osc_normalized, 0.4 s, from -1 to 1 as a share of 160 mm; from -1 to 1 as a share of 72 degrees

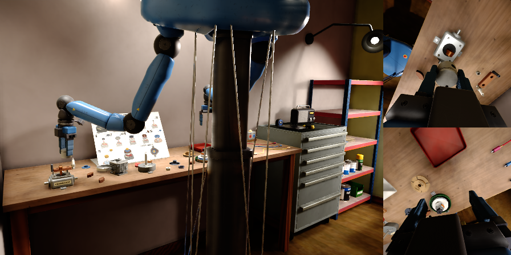R 635 -142 215, 0 0 -100, 0 -100 0, 94. L 222 665 155, 2 5 -100, 75 66 5, 44. Base. Camera -1098 384 464, 96 -23 -15, -23 -97 1

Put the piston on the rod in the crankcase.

[0.000, 0.000, 0.000, 0.000, 0.000, 0.000, -1.00, -0.077, 0.144, -0.168, -0.038, 0.007, 0.096, 0.27, 0.000, 0.000, 0.000]
